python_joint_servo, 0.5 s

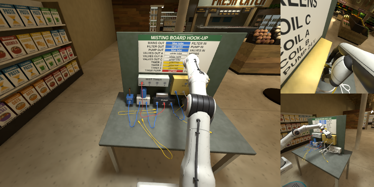R joints 13 49 39 -60 86 64, 828 -299 1098, 26 -1 -96, -4 -100 0, 10, tips 24 44 154, 25 90 156, 9 61 104, -14 57 91, -31 56 83. Torso joints 502. Base. Camera 30 159 1584, 80 3 -59, 4 -100 0
arm.servo_j([0.233, 0.856, 0.685, -1.052, 1.502, 1.119])
arm.gripper.move(0.010)
arm.move_thumb(0.024, 0.044, 0.154)
arm.move_index(0.025, 0.090, 0.156)
arm.move_middle(0.009, 0.061, 0.104)
arm.move_ring(-0.014, 0.057, 0.091)
arm.move_little(-0.031, 0.056, 0.083)
torso.move(0.502)
base.move(0.000, 0.000, 0.000)

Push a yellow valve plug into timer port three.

arm.servo_j([0.237, 0.789, 0.789, -1.042, 1.461, 1.154])
arm.gripper.move(0.021)
arm.move_thumb(0.024, 0.036, 0.154)
arm.move_index(0.024, 0.097, 0.156)
arm.move_middle(0.009, 0.062, 0.105)
arm.move_ring(-0.014, 0.057, 0.094)
arm.move_little(-0.030, 0.056, 0.084)
